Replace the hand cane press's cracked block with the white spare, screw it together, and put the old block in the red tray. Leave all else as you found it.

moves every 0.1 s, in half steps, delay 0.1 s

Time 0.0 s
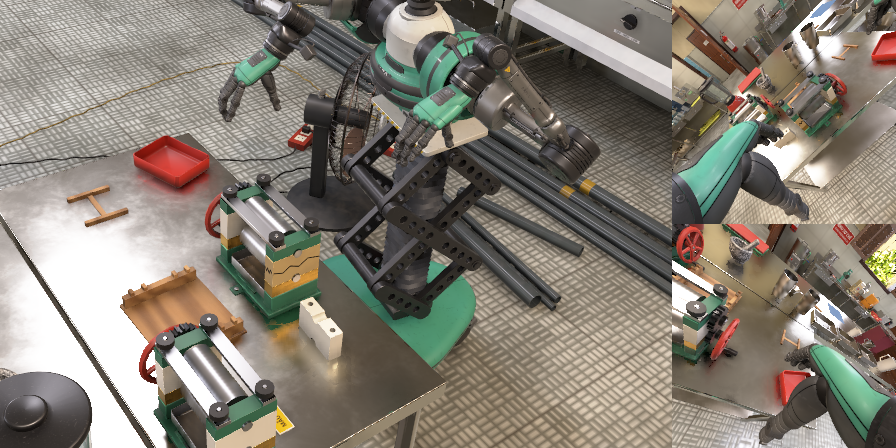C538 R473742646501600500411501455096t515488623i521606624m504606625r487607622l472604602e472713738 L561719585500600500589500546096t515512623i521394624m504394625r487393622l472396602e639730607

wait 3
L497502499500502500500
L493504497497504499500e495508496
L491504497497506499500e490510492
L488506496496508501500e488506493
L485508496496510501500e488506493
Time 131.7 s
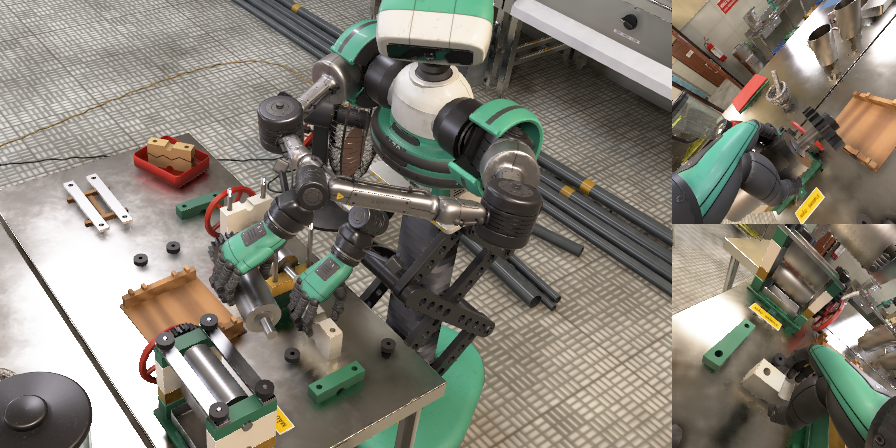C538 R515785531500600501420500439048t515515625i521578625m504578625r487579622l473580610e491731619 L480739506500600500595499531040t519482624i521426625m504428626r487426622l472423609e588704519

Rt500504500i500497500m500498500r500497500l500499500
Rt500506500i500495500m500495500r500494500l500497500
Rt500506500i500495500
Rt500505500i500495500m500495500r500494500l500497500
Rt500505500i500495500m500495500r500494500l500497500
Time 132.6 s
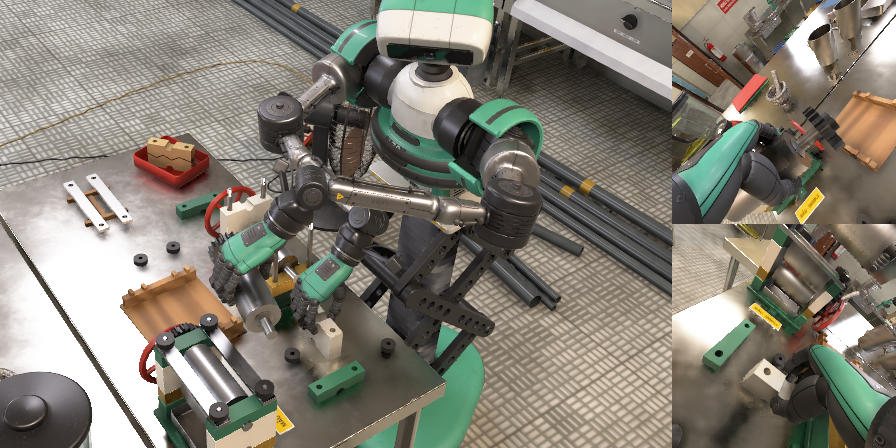C538 R515785531500600501420500439026t515526625i521567626m504566625r487564622l473573610e491731619 L480739506500600500595499531040t519482624i521426625m504428626r487426622l472423609e588704519

Ri499500500m500495500l500496500
Rt501513497i499495498m500499499r500497499l500492500
Rt502525493i500491497m500498498l500492500
Rt503533489i500485495m500496497r501498499
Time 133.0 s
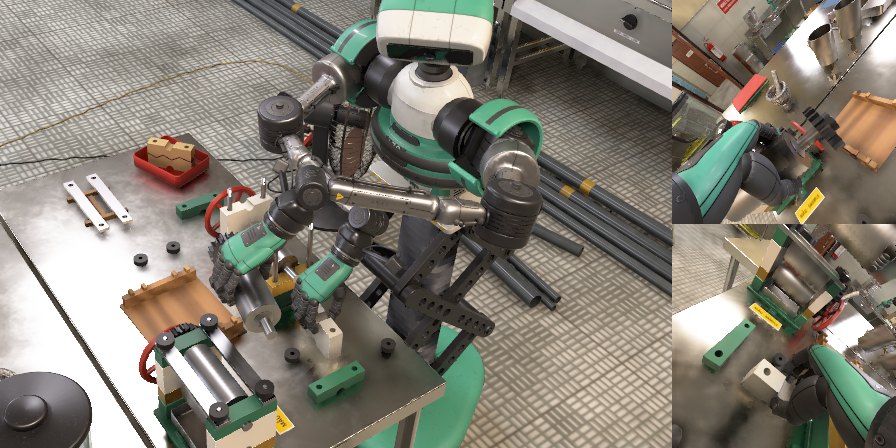C538 R515785531500600501420500439023t516527624i521566625m504565625r487562622l472564610e491731619 L480739506500600500595499531040t519482624i521426625m504428626r487426622l472423609e588704519

Rt502529490m500494498r501495498
R502494503m500493498
R502476503
R501454504500496500500i499484495r500496498
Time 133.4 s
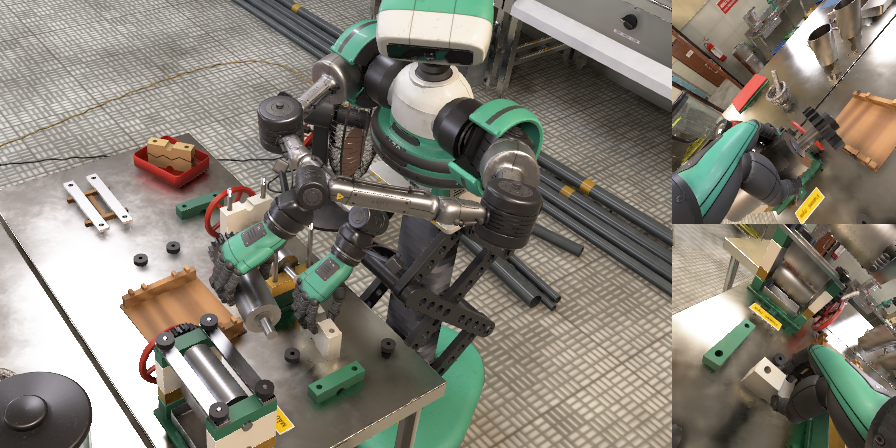C538 R515784531500600501420500439022t516528624i521566625m504565625r487562622l472562610e490731619 L480739506500600500595499531040t519482624i521426625m504428626r487426622l472423609e588704519

R498428511500480500500
R495410518500462500500
R490400525498446501500e446458545
R490402528498436501500e444460554
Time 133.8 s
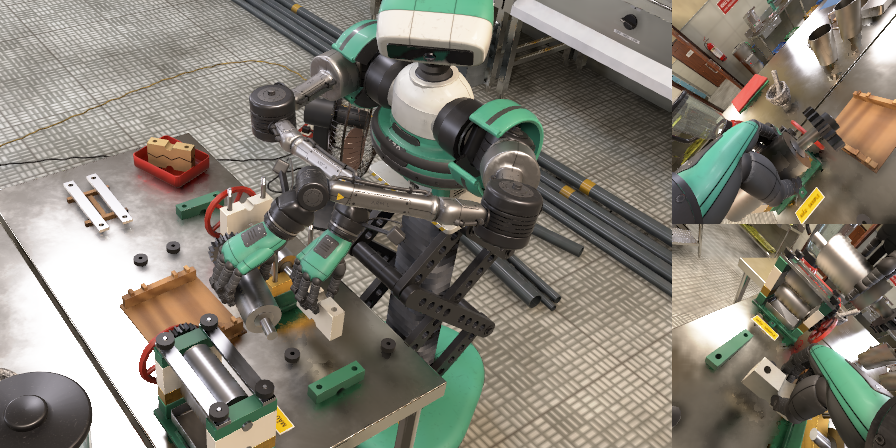C538 R514768533500600501437500423022t516528624i521566625m504565625r487562621l472562610e483724624 L480739506500600500595499531040t519482624i521426625m504428626r487426622l472423609e588704519

R488402529500432500500e448466556
R488404529500432500500e456474553
R487402528500432500500
R487402528500430500500t500528490i500483495r501497499
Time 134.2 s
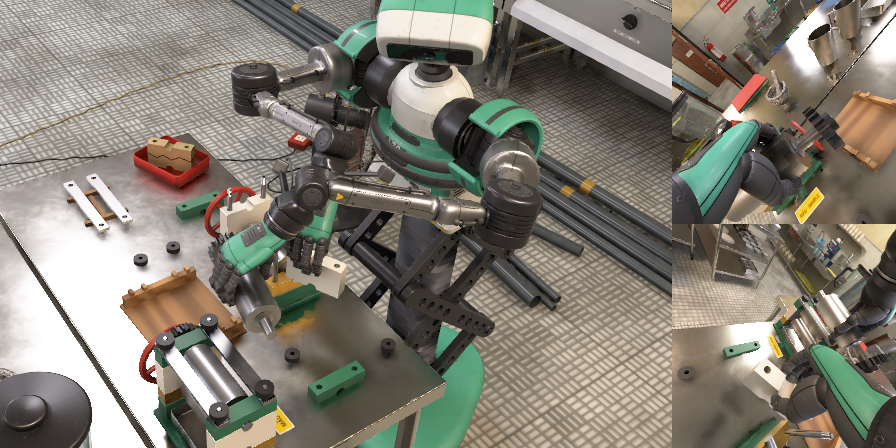C538 R511749538500600500480500402022t516528624i521566625m504565625r487562621l472562610e474718635 L480739506500600500595499531040t519482624i521426625m504428626r487426622l472423609e588704519

R487402528500430500500
R488408532499432498500
R480424542500432500500
R473446554500432500500
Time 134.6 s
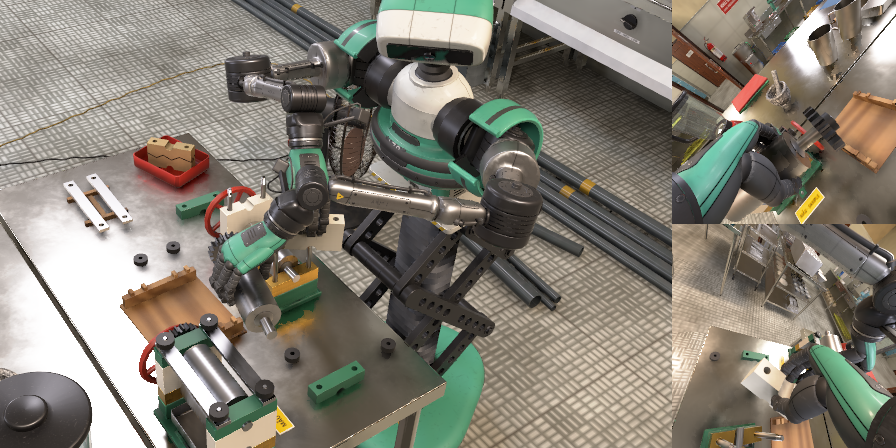C538 R508731544500600500528500404022t515528624i521566626m504565625r488563622l472562610e472716639 L480739506500600500595500531040t519482624i521426625m504428626r487426622l472423609e588704519

R466476565500434500500
R464500569500440500500
R473522554503460501500
R488530529503480501500e492522517
